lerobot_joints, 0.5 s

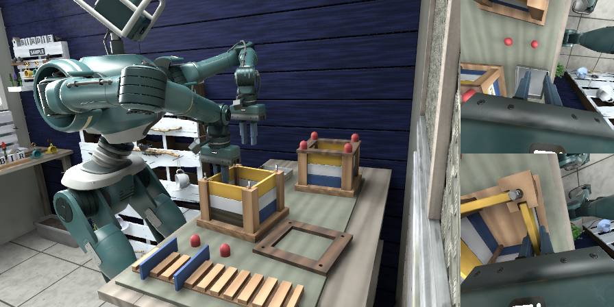R joints 94 11 -109 107 -91 71 13, 351 16 101, 0 0 -100, -99 13 0, 12. L joints 119 55 -121 129 99 -76 -30, 350 213 189, 0 1 -100, -99 14 0, 26. Torso joints 293. Base. Camera 820 -773 451, -47 84 -27, 88 47 -6
{"right_j1.pos": 94.5, "right_j2.pos": 10.9, "right_j3.pos": -109.0, "right_j4.pos": 107.1, "right_j5.pos": -91.4, "right_j6.pos": 71.2, "right_j7.pos": 13.2, "right_grip.pos": 11, "left_j1.pos": 118.9, "left_j2.pos": 55.0, "left_j3.pos": -120.7, "left_j4.pos": 128.7, "left_j5.pos": 98.6, "left_j6.pos": -75.6, "left_j7.pos": -29.9, "left_grip.pos": 24, "t1.pos": 292.7, "forward.pos": 0.0, "left.pos": 0.0, "turn_left.pos": 0.0}

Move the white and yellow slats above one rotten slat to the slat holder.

{"right_j1.pos": 95.5, "right_j2.pos": 11.3, "right_j3.pos": -108.0, "right_j4.pos": 107.6, "right_j5.pos": -90.1, "right_j6.pos": 72.1, "right_j7.pos": 13.0, "right_grip.pos": 0, "left_j1.pos": 118.9, "left_j2.pos": 55.0, "left_j3.pos": -120.7, "left_j4.pos": 128.7, "left_j5.pos": 98.6, "left_j6.pos": -75.6, "left_j7.pos": -29.9, "left_grip.pos": 24, "t1.pos": 292.8, "forward.pos": 0.1, "left.pos": 0.0, "turn_left.pos": 0.0}
